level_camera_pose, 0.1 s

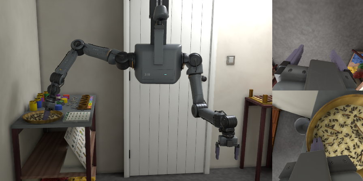R -615 566 1870, -28 94 -19, -55 0 83, 2. L 515 677 1516, 0 100 0, -100 0 4, 94. Base. Camera 1439, 0 19 98, 100 -1 0
R346641718472594481445500583002 L629669629500600500400500504094 B500500500

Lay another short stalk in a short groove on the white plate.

R348637718473594479438500578000
